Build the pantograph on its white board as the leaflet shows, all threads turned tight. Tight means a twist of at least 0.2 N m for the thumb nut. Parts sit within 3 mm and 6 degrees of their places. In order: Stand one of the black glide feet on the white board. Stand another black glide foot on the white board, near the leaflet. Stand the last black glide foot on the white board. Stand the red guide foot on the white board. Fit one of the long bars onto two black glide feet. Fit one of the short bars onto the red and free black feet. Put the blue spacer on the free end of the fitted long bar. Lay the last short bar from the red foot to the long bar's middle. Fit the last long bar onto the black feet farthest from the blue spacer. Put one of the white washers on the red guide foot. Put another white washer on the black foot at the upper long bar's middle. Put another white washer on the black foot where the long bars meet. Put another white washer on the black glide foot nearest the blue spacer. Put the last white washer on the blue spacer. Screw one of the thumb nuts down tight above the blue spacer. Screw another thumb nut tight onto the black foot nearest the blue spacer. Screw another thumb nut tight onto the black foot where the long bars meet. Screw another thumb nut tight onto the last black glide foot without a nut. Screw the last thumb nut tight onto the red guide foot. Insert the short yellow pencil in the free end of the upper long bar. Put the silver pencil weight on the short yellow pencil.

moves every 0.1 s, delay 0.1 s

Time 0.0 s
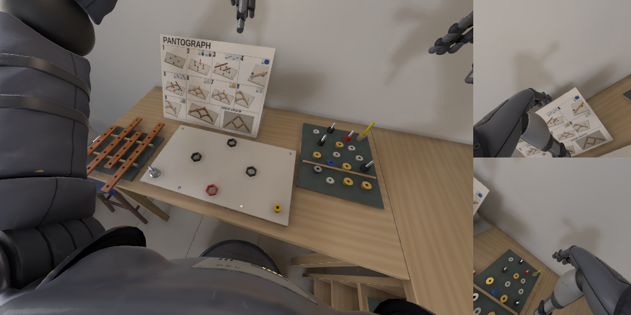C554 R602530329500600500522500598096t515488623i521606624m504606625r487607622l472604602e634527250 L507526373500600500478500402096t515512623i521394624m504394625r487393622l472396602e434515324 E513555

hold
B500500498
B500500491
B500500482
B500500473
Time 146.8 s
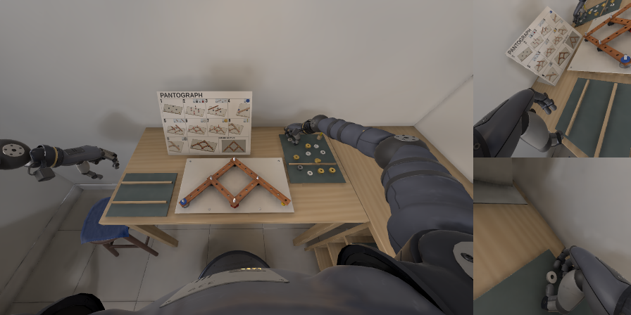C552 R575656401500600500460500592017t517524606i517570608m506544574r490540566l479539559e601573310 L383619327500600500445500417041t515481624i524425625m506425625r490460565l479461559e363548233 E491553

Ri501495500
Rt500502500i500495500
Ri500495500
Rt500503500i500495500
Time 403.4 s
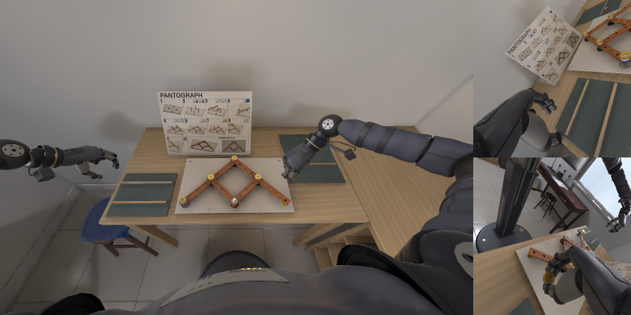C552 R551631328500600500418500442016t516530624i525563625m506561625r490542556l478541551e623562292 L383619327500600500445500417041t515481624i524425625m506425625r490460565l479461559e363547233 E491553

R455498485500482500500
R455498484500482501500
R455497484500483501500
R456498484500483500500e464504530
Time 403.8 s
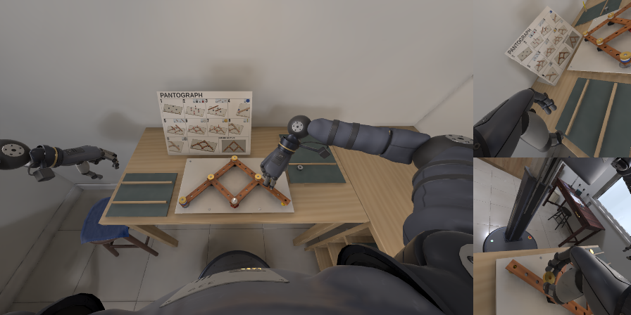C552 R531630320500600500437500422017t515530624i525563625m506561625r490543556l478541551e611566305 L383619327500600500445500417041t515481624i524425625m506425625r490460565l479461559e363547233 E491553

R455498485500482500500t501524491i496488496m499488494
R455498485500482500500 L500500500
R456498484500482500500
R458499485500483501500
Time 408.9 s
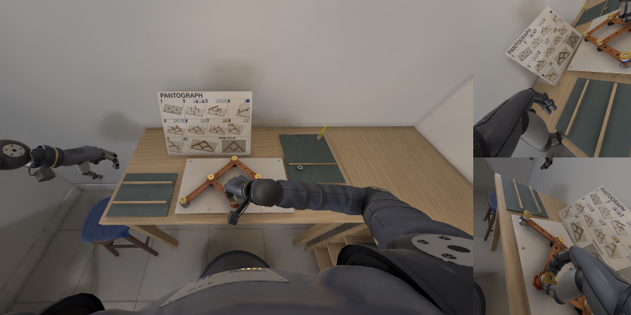C552 R500639309500600500445500584017t514529624i524562625m507561625r490543556l478541551e593608289 L383620327500600500445500417041t515481624i524425625m506425625r490460565l479461559e363547233 E491553

R500501499500551500500
R499501498500544499500t503515496i498493498m499493497e452527486
R499501498500530499500t500502500i500499500m500499500
R498501499500518499500t499499500i500501500m500502500e475513488
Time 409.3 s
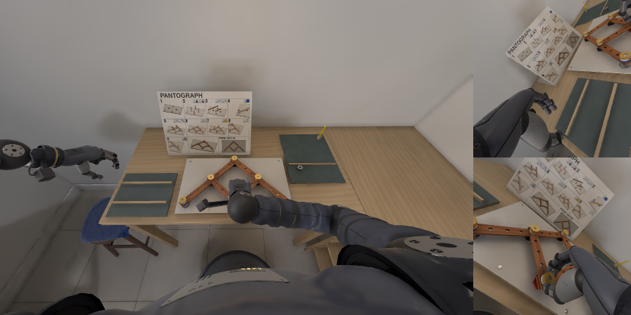C552 R500639309499600500504500600018t514529624i524563625m507562625r490543556l478541551e575619282 L383620327500600500444500417041t515481624i524425625m506425625r490460565l479461559e364547233 E491553

R497500499501514500500t500498500i500502500m501502500e468526455
R499501499500514500500t501497500i500504500m500504500e464528440 L500499499
R501501498500515499500t502496500i500506500m500505500r500499502l500500501e467517451
R500501499500514499500t501497500i500504500m499505500e469510463
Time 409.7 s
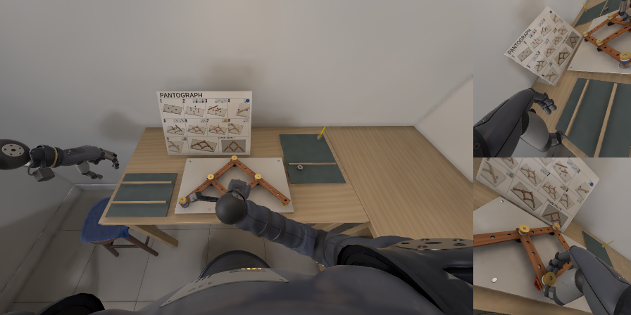C552 R500639309499600500526500597026t514525625i524567625m507566625r490543557l478541552e562628263 L383619327500600500445500417041t515481624i524425625m506425625r490460565l479461559e363547234 E491553

R501501500500512499500t501499500r500498506l501498505e473506470
R502500500500508499500r500499504l501499503 L501500501
Rl500499502
Ri500501500r500500502l501498503
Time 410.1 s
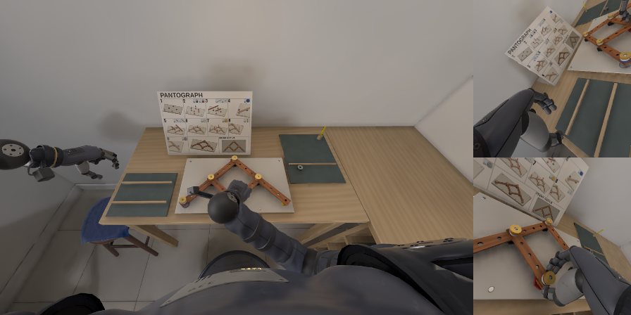C552 R500639309500600500537500593030t515524625i524569625m506570625r490541562l478540555e555630255 L383619327500600500444500417041t515481624i524425625m506425625r490460565l479461559e363547233 E491553

hold
R500500500500495500500r500500502l501499503
R500500500500475500500r500500502
R501500500500456500500r500500502
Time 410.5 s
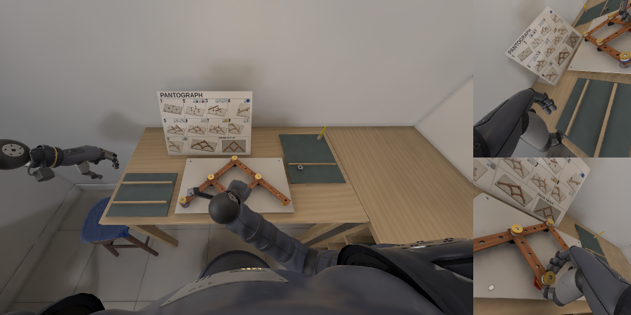C552 R500639309500600500522500598031t515524625i524569625m506570625r490541564l479538558e560630256 L383619327501600500445500417041t515481624i524425625m506425625r490460565l479461559e364547233 E491553

R502500500500448501500l500501501e559489519
R501500500500447501500r500499501
R501499500500446501500
R500499500500446501500
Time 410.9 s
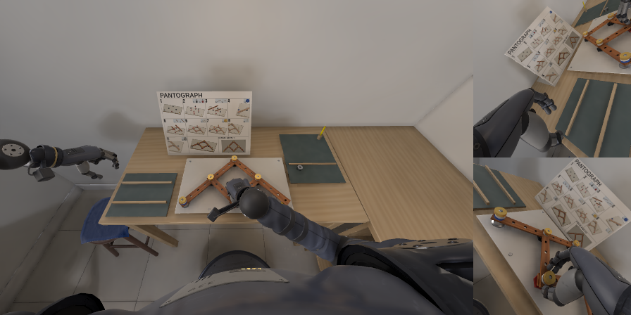C552 R500640309501600500445500583031t515524625i524570625m506570625r490540566l479539559e584623266 L383619327500600500444500417041t515481624i524425625m506425625r490460565l479461559e363547233 E491553

R500499500499447501500
R501499500499447500500
R501499501499447501500
R501499501499447501500
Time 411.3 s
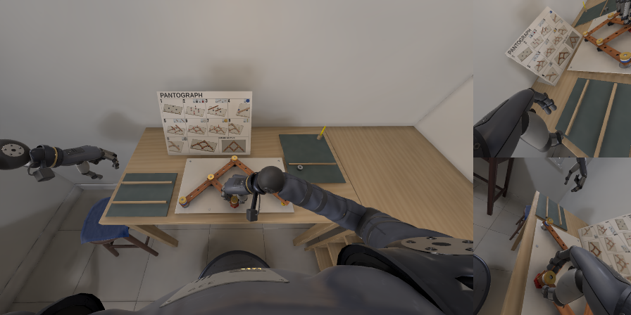C552 R500639309501600500402501518031t515524625i524570625m506570625r490540566l479539559e597609283 L383619327500600500445500417041t515481624i524425625m506425625r490460565l479461559e363547233 E491553

R500499501499447501500
R500499501499447501500e481486533
R500499501499446501500
R499499500499446500500t500503500i500497500m500497500 L500500500
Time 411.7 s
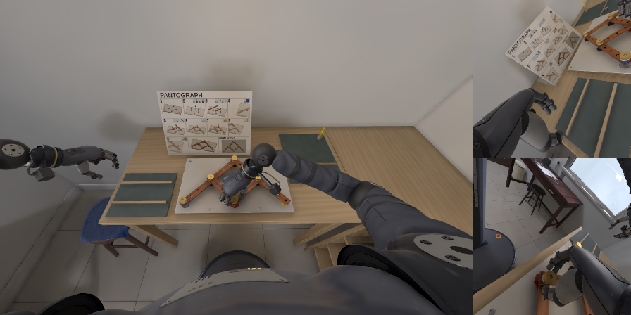C552 R500639309500600500419500441031t515524625i524570625m506570625r490540566l479539559e590602298 L383619327500600500445500417041t515481624i524425625m506425625r490460565l479461559e363547233 E491553

R499499501500447500500t501508498i500498500m500497499
R499499501500447500500t500505500i500497500m500496500
R499499500500447500500t500504500i500496500m500495500e459484525
R500499500499452500500t499497501
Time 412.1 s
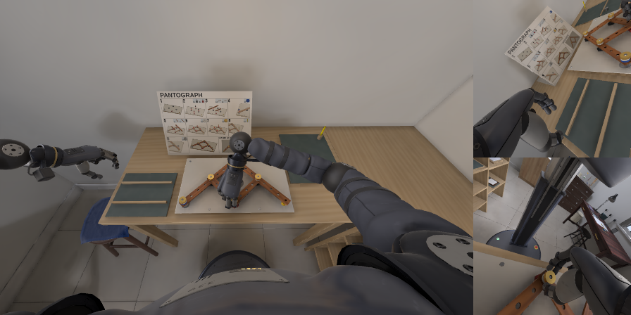C552 R500639309500600500488500401022t515528624i524566625m506566625r490540566l479539559e573596310 L383619327500600500445500417041t515481624i524425625m506425625r490460565l479461559e363547233 E491553

R500500500500470499500i500496500m500498500
R500500500500493499500t500508498i499497499m500498499
R501500501500522500500t502520494i499493498m500493497r500501498l500500498
R502500501500544500500t503528490i498488496m499488495r500500497l501500497
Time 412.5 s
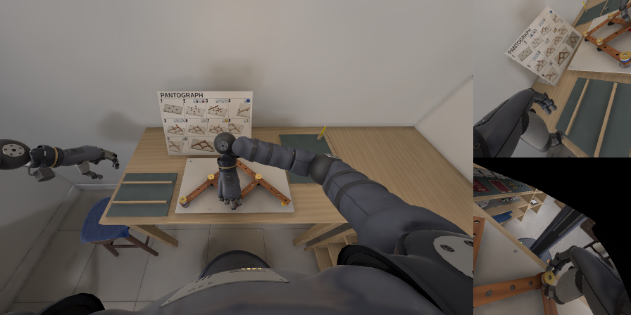C552 R500639309500600500499500400019t514531624i524565625m506564625r490540565l479539559e570595311 L383619327501600500444500417041t515481624i524425625m506425625r490460565l479461559e364547233 E491553

R502500500500552500500t503523492m499489495e543510480
R501500499500554500500t505524490i498486495m499488494r500500497l501501497
R501500499501554500500t505524491r500500497
R501500499501554500500l500500498
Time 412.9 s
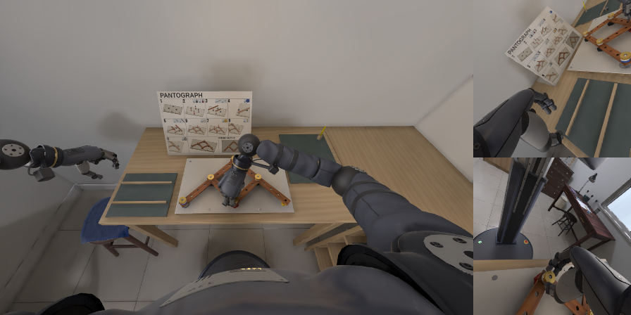C552 R500639309501600500428501431017t513532624i524565625m505563624r490540561l479540555e588599302 L383619327500600500444500417041t515481624i524425625m506425625r490460565l479461559e363547233 E491553

R501500499500554501500m500489496r500501497l500500498
R501500498500554501500
R500500498501554500500t506524491i497487496r500501497l500501498
R500500498501554500500e504523465
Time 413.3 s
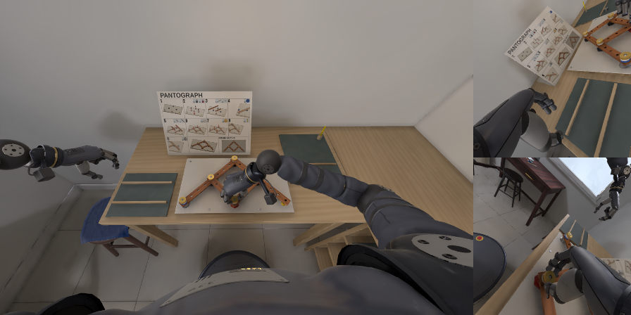C552 R500639309501600500400501505017t513532624i524564625m505563624r490541558l479540553e599604289 L383619327500600500444500417041t515481624i524425625m506425625r490460565l479461559e363547233 E491553

R500500499500554501500
R499500499500554501500m500489495r500501498l500501498
R499500499501554500500
R499500499501554499500
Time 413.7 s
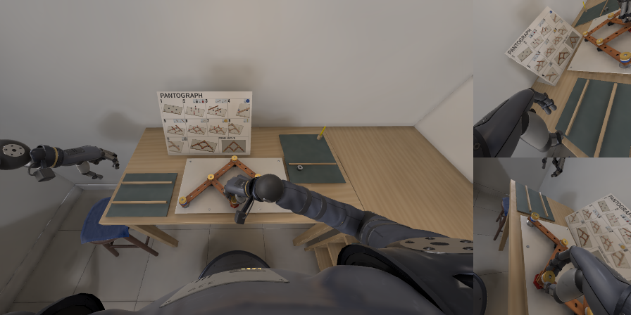C552 R500639309500600499435500576017t514532624i524565625m505562624r490542556l478541551e590618273 L383619327500600500445500417041t515481624i524425625m506425625r490460565l479461559e363547233 E491553

R498500499501554499500r500502499
R498500499500554500500t503518494i499490497m500493497r500501500
R499499500500551500500t501505498i500497499m500498499e441516481
R498499501501547499500t500499500i500501500m500501500r500499500e439511475
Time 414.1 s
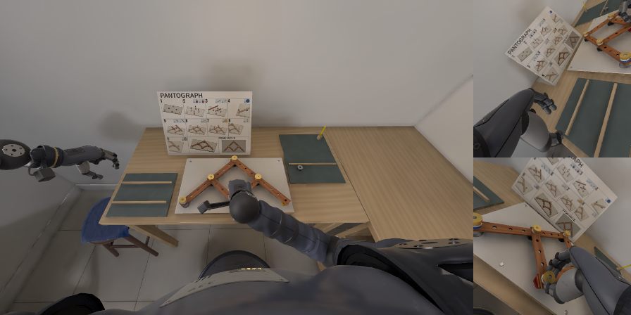C552 R500639309499600499510501600018t514531624i524565625m505563624r490543556l478542551e566628262 L383619327500600500444500417041t515481624i524425625m506425625r490460565l479461559e363547234 E491553

R499500500501532499500t500498500i499503500m500502500r500499500e453507473
Rt501498500i500505500m500504500
Rt501497500i500504500m500503500
Rt501498500i500501500m500502500
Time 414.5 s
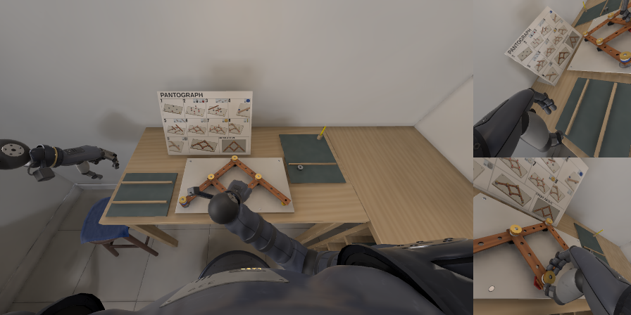C552 R500639309500600500537500593025t514528624i524569625m505567624r490542556l478542551e555630255 L383619327500600500444500417041t515481624i524425625m506425625r490460565l479461559e364547233 E491553

R500499500500499500500t501497500r500499502l500499502
R500499500500482500500m500501500r500499506l501498505
R500500500500461500500m501502500l500499504
R501500500500450500500i500501500r500499504
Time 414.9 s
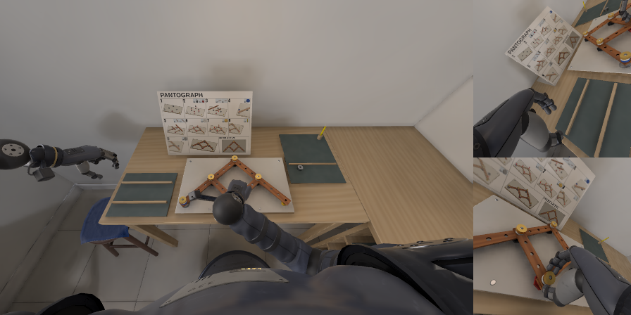C552 R500639309500600500509500600028t515525624i524569625m506568625r490541561l478540555e564629257 L383619327501600500444501417041t515481624i524425625m506425625r490460565l479461559e364547233 E491553

R502500500500447500500m501501501r500500502l501498503e560485523
R502500500500446501500r500500502l501498503
R501500500499447501500
R500499500499447500500r500500502l500500502
